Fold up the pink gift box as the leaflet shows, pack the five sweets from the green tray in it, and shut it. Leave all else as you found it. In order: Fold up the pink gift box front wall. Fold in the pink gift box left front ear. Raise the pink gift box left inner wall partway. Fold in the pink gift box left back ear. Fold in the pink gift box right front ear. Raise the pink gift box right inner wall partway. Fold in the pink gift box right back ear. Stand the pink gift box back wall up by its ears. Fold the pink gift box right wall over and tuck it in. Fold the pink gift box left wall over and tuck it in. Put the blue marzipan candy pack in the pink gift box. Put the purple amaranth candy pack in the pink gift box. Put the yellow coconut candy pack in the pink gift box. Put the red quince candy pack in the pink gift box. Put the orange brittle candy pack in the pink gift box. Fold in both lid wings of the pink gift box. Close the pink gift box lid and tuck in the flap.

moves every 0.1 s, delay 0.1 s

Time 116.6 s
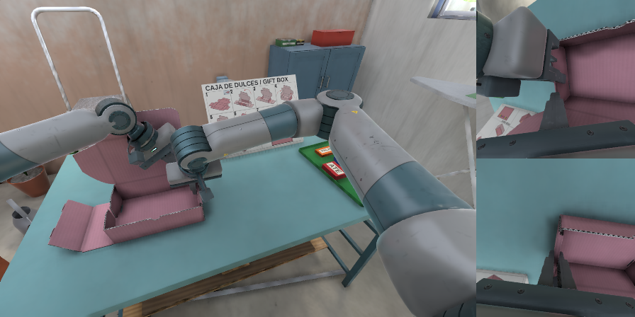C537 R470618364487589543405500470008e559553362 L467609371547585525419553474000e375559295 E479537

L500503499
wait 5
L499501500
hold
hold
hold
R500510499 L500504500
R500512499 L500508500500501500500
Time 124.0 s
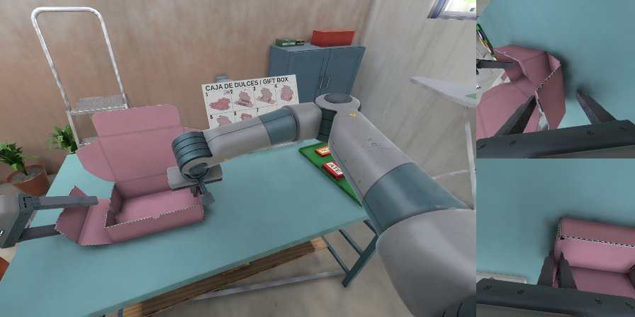C537 R470621364487589543405501469009e559555363 L398617341550560562436574479096e338568219 E479537

L514493504502500494500
L519485506503500491500e500499504
L520477507504500488500e500499503
L520472507505500486500e501503503
L519473506505500485500
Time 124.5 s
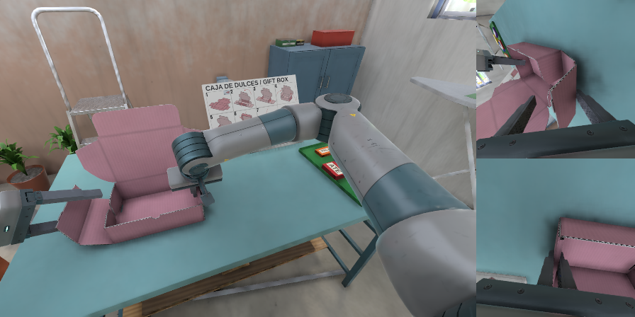C537 R470622364487589543405501469009e559556362 L405610343557550565447583483096e338569220 E479537

L519477506505500485500
L519482506504500487500
L517489505
L513495504502500496488
L508501502501500499500
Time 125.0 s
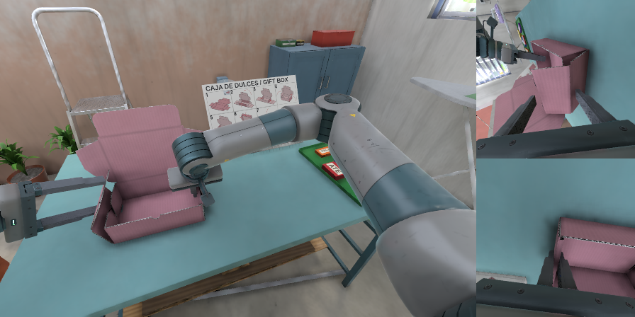C537 R470622364487589543405500469009e559556362 L412603345564538567460591487086e338572221 E479537

L504505501500500502487
L504509500497500509500
L505510501494501516496
L508509502492501523500
L508509503491500528496
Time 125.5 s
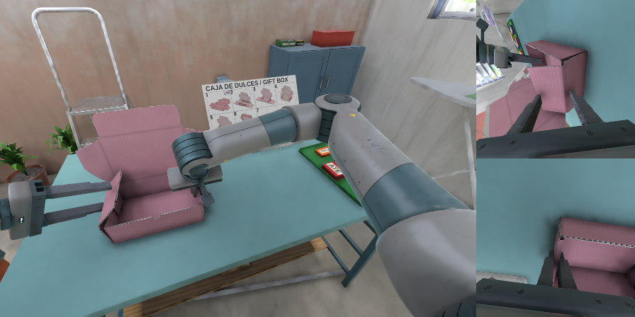C537 R470622364487589543405501469009e559556363 L414606346558550564447583483069e338567226 E479537

L508508503490500531500
L506509503490499532494e509470550
L504508503491499529500
L503506502492499524500
L502506501493499520500
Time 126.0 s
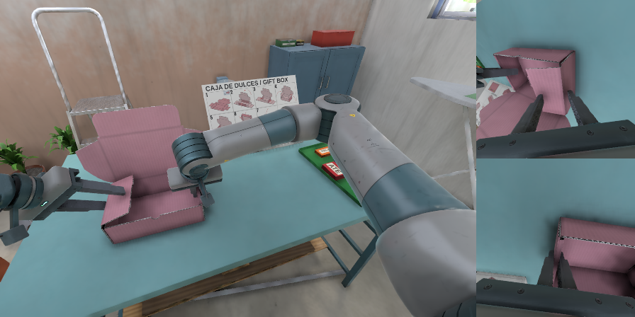C537 R470622364487589543405501469009e559556362 L416609347530577556418551473059e342556244 E479537

L502506500494500519496
L502508500492500523500
L501508500491500527494e526473552
L501509500490500529500
L499510500492500527491
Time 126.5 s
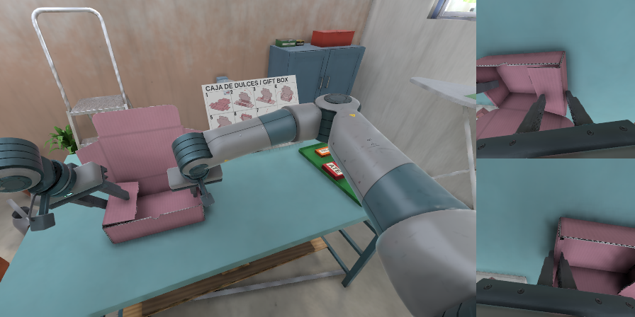C537 R470621364487589543405501469009e559555362 L417611347501589546406517469049e350546263 E479537

L497513499494500518500
L496517498497500509486
L493520497
L495521497499500500490
L493516497500500499489
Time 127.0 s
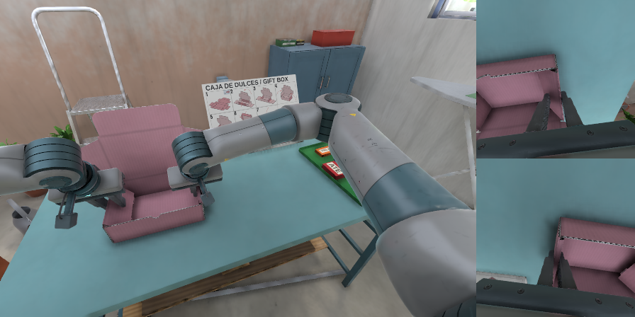C537 R470621364487589543405501470009e559555363 L414616346485590542405499469022e355545271 E479537

L494515497499500499490
L494514497499500499490
L495513497499500500492
L496511498499500500493
L497510498498500500494
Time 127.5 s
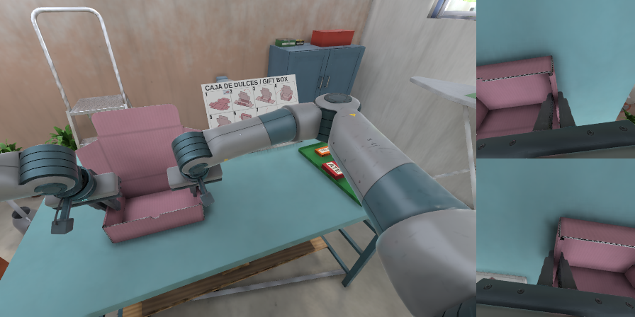C537 R470621364486589543405500469009e558555363 L413617346486589543405500469011e353546269 E479537

L498510498498500500495
L498510498498500500495
L498510498498500500495
hold
hold
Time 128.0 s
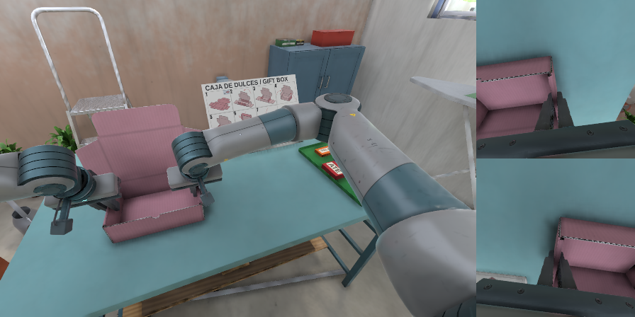C537 R470621364487589543405500470009e558555363 L413618346487589543405500469009e353546269 E479537

hold
hold
hold
hold
hold
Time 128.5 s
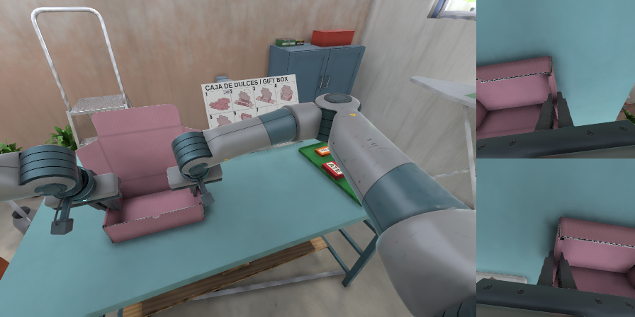C537 R470621364487589543405501469009e558555363 L413618346486589543405500469008e353546269 E479537

hold
hold
R500504499
R500501500499500500521
hold
